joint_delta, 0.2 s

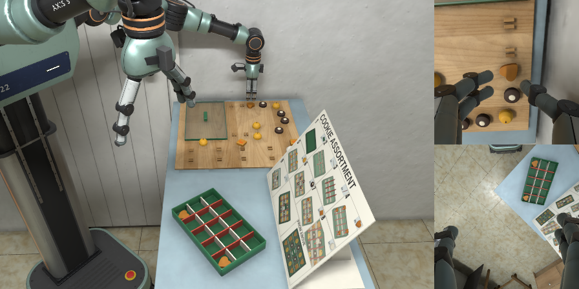R joints 110 -20 6 7 -115 -67, 627 -15 1377, -1 0 -100, 0 100 0, 126, tips 0 -75 146, 12 74 147, -12 74 147. L joints -9 70 47 81 -70 -97, 283 763 922, 0 0 -100, -59 81 0, 34, tips 0 26 145, 12 -25 147, -12 -25 146. Torso joints 831. Base. Camera 1047 -352 1741, -50 59 -63, 76 64 0

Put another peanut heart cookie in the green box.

R496500508499496500500 L497501503502501503499t500499500i500501500m500500500
